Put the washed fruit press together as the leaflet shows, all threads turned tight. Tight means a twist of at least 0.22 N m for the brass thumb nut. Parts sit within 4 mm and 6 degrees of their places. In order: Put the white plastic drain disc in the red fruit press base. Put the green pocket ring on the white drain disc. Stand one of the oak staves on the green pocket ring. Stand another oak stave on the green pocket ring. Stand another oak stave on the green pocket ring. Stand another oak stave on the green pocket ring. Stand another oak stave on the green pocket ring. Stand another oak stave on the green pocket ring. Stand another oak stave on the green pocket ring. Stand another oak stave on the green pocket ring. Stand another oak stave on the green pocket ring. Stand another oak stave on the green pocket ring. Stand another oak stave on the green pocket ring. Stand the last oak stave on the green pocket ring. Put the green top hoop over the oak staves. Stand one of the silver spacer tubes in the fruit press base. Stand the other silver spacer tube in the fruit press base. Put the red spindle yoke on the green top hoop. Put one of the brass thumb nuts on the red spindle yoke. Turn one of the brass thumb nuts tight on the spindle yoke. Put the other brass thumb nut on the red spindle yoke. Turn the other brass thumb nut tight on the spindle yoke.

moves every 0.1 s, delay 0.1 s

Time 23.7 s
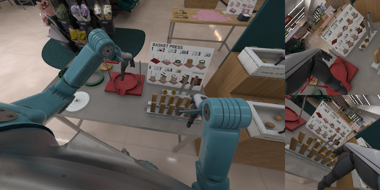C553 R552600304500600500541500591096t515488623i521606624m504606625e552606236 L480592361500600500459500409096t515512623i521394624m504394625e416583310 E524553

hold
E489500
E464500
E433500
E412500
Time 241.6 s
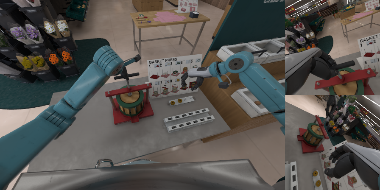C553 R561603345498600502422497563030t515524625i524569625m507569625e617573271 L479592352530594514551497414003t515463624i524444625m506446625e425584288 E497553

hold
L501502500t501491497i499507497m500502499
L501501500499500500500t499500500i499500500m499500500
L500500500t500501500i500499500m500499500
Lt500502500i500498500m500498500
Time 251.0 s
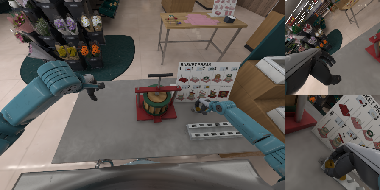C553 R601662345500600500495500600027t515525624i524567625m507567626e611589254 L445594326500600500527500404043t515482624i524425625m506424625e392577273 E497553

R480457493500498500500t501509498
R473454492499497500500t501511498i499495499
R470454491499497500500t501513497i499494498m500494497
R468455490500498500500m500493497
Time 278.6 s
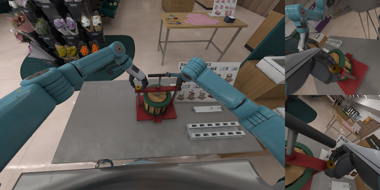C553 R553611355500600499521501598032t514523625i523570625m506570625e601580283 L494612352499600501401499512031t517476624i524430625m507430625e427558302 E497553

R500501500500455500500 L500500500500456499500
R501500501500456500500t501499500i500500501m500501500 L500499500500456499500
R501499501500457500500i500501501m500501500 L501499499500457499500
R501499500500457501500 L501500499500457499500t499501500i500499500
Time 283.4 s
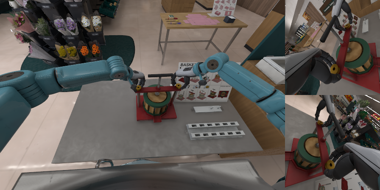C553 R553612355501600499415501552036t515521624i524572625m506572625e610569284 L493612351499600499453499412035t516478625i524428626m506428625e415557300 E497553

R500500500500447501500 L501500501501446500500e534510507
R500499500500446501500 L501500501501445500500
R499500500500445500500t500504500i500496500m500495500 L500499501500445501500t499495500i500505500m500504500
R499500500500445499500t500505500 L499500500499445501500m500505500e552506503
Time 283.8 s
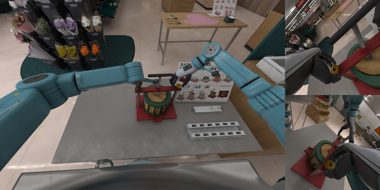C553 R552612355500600500403500477035t515522624i524572625m506571625e595565297 L494611351500600500529500404034t516478625i524429626m506428625e431562302 E497553

R499499500500455499500i500496500 L500500499500454501500t500499500
R500499500500477499500t500502500i500501500m500500499 Lt501494498i500502499m500500499
R499500500500502499500t500510497i499497499m500497498 L500501500500503501500t501489497i500504498m500502498
R499500500500528499500t500520495i499493498m500492497 L499501499500529500500t501487497i499505498m500503498
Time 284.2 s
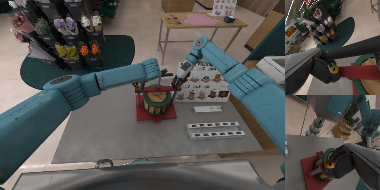C553 R552611355501600500417500444029t516524624i524569625m506567624e585561304 L494611351500600500561500421027t515474624i524433625m506431624e442562302 E497553

R500500499500546499500t501527491i499488497m500489496e545517470 L499500500500546500500t501485496i499507498m500506498
R500500499500553499500t503528490i499489497m499489496 L498500500500553500500t501477493i499510497m500509497
R499500499500554500500t503526491 L498500500499554500500t501476492m500509497e453488496
R499500500500555501500t504525492m499488496 L498500500500554500500t500476492i499511497m500510497
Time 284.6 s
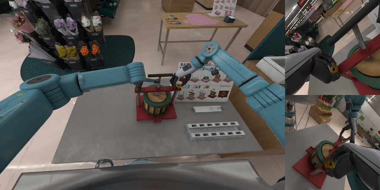C553 R553612355502600499402502522025t515527624i524566624m506566624e603567291 L494612351499600499485499401024t517472624i524434624m506433624e423560301 E497553

R499500500500553501500t504522493i499491498m500489496 L498500501500553500500t500478493
R498500499500549501500t503519494i499493498m500491497 L498500501500550500500t499480494i498509498m500509498e477484497
R498500499500546500500t503516496i499494499m500493498e509509483 L498500501500547500500t499482495i498508498m500508498
R498500499501543500500t503514496i499496499m500494498 L498500501500543499500t499485496i499507499m500506498
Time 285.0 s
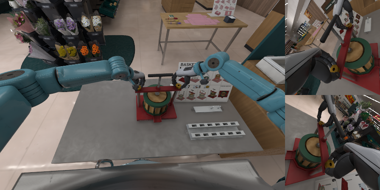C553 R553612355501600498433502574025t515526624i524566624m506566624e611569281 L494612351498600500430499429024t516472624i524434625m506433624e413554300 E497553

R498500500501542500500t503512497 L498500502500541499500t498488497i499505499m500505499
R498500500500541500500t503510498i499497500m501495499 L498500502500541500500t498491498i499504499m500503499
R499500500500542500500t503511498m500494499 L499500502500542500500t497493498i499503499m500503499
R499501500500544500500t503511498i499496499 L499501502500544500500t498494498i500503499m500502499
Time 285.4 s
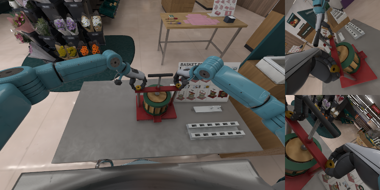C553 R553611355500600499487501599026t515526624i524567625m506567625e608575281 L493612351499600500402499481025t516473624i524434625m506432625e418555301 E497553

R498501500500544500500t501504499i500498499m500497499 L499501502500544499500t499497500i500501500m500501500
R498501500500543499500t499500500i500500499m500500499 L500501502499543499500t500501500i500501500m500500501
R499501500500532499500t499499500i500501500m500501500 L500500502500532500500i500499500m500499500
R499501500500502499500t500498500i500502500m500501500 L500500501500502500500t500502500i500499500m500498500
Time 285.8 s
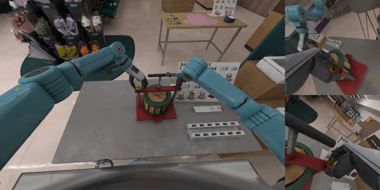C553 R552612355499600499542501591028t514525624i524568625m506569625e597581286 L493612351500600500407500537028t517475624i524432625m506431625e435555304 E497553

R500500499500474499500t500497500i500503500m500501500 L500500500500473500500t499502500i500498500e465501496
R500499499501461500500i500502500m500502499 L500499499500460500500t499503500i499497500m500497500
R500499500501457501500 L500499500500457500500m500499500
R501500501500457501500m500501500 L500500500500457500500t500501500
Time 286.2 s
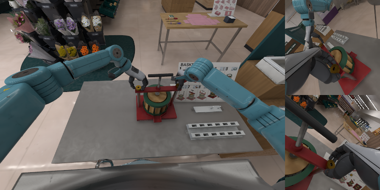C553 R552612355500600499496501600033t514523624i524570625m506571624e606577281 L493612351498600500401498489034t516477624i524429625m506428625e420555302 E497553

R501500501500458500500 L501500500500458499500t500501500
R500499500501459500500t501499500i500501501m500501501 L501499499500460498500e484501494
R500499500500459501500 L500500499500459499500t499501500m500499500
R500499501500457501500i500502500 L500500500500457500500e502511498
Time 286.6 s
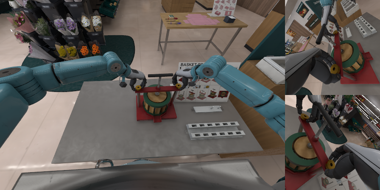C553 R552612355501600498434502575035t515522624i524571626m506572625e611571280 L493612351499600499429499430035t516478624i523428625m506428625e413554300 E497553

R501500501500455501500 L501499501501454500500
R500500501500451501500m501501500 L501499502501450500500
R499499500500448500500 L500500502501447500500
R499499500500446500500 L500500501500446500500e539509506
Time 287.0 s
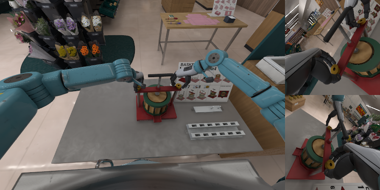C553 R553612355501600499403501523036t515522624i524572625m506572625e605568289 L494612351500600500484499401036t516478624i523428625m506428625e421560300 E497553

R499500500500445500500t500503500i500498500m500497500 L500500500500445500500t500497500i500503500m500502500
R499500500500445500500t500505500i500496500m500495500 L500500500500445501500t500495500i500505500m500504500
R500500500500449500500 L500501499500449501500m500504500
R500499500500468500500t500499500i500496500m500497500 L500501499500467501500t500499500i501500500m500499500e533501500
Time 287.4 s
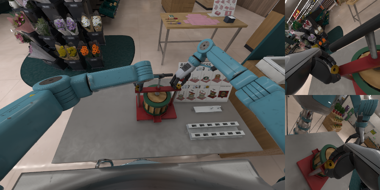C553 R552612355500600500415500448030t516524625i524569625m507568625e586562303 L494612351501600500557499418030t515476624i523432625m506431625e440563302 E497553

R499499499500487499500t500506499i500499500m500498499 Lt500493498i500502499m500501499
Rt500517496i499495499m499494498 Lt501486496i499506498m500505498
Rt501523494i499493498m499492497 L499500499t501487497i499506499
Rt501524493i499492498m499492497 Lt501487497i499506499
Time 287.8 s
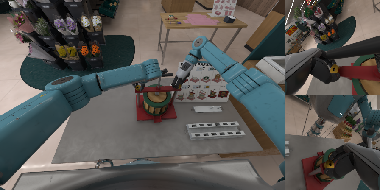C553 R553612355501600500421500439026t516525624i523566625m506566624e583560305 L494612351500600500566500425027t515473624i524433625m506432624e443563302 E497553

Rt501522493i499493498 Lt501485496i499507498m500506498
R498500500500501500500t501520494m500491497 Lt501484495i499508497
R498500500501503500500t501518495m500492498 L499499500500502500500t501482495m499507498
R497501500501515500500t500517496i499494499 L499499500500514500500t502481495i499509498
R498501500500535500500t500515496i500495499m500493498 L498499500500534500500t502480494i499510498m499508498
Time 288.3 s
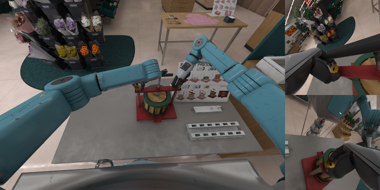C553 R552612355501600500416501446025t516526624i523566625m506566625e586561303 L494612351500600500560500420025t516473624i524434624m506432624e441563302 E497553

R498501500500549500500t500514496i500496499m500495498 L498500500500548500500t501478493i498511497m500510497
R498501500500554500500t500512497i500498499m500496498e547516464 L498500501499553500500t500480494i498510497m500509497e451490498
R499501500500554500500t500510498i499499500m500497499 L499500501499554500500t499482495i498509498m500507498
R499501500500554500500 L499500500500554500500t498484495i499508498m500506498
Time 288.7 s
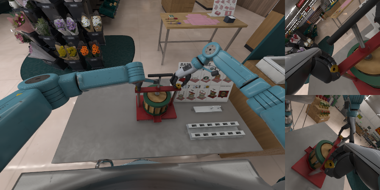C553 R552612355502600500401502516026t515525624i524566624m506566624e604568290 L494612351499600499491499400024t517473624i523434625m506433624e423559301 E497553

R499501500500552501500t501512497i499498500m500496499 L498500500500553500500t498485496i499507498m501505498
R499501500501548501500e516508478 L498500500500549500500t497487497i499506499e478482498
R499501500501545501500e505514484 L498500500499546499500t497489498m500505499
R499501500500543500500t502511498 L499500501499543499500i499506499
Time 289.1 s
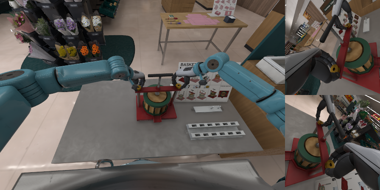C553 R552612355501600500436501577026t514525624i523566625m506566625e611571280 L493612351498600500428499431025t516472624i524433625m506432625e413553300 E497553

R499501500500541500500 L499500502500541499500t498491498m500505499
R499501500500541500500t503512497i500497499m500494498 L499500502500541499500t498494498i500504499m500503499
R499501500500543500500 L499501502500542500500t498496498i500502499m501502499
R499501500500544499500t502508499i500498500m500495499 L499501501500544500500t498497499m500501499
